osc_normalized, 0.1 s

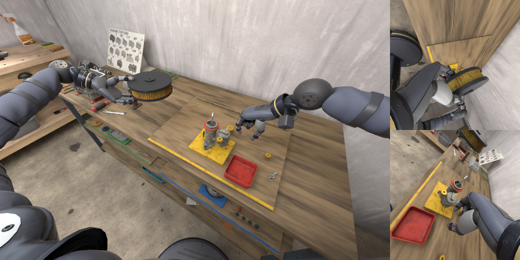R 508 -77 157, 0 -1 -100, 42 91 -1, 19, tips 15 23 125, 15 71 126, 6 43 74, -10 40 66, -22 39 59. L 565 365 257, 33 -93 17, -6 16 99, 42, tips 15 -19 124, 21 -76 125, 4 -76 125, -13 -75 122, -28 -72 109. Base. Camera 129 19 537, 67 17 -72, 24 -97 0

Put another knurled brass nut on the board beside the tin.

[-0.031, 0.131, -0.002, 0.006, -0.004, -0.030, 0.60, 0.000, 0.000, 0.000, 0.000, 0.000, 0.000, 0.000, 0.000, 0.000, 0.000, 0.000, 0.000, 0.000, 0.000, 0.000, 0.000, 0.000, 0.000, 0.000, 0.000, 0.000, 0.44, 0.000, 0.000, 0.000, 0.000, 0.000, 0.000, 0.000, 0.000, 0.000, 0.000, 0.000, 0.000, 0.000, 0.000, 0.000, 0.000, 0.000, 0.000]
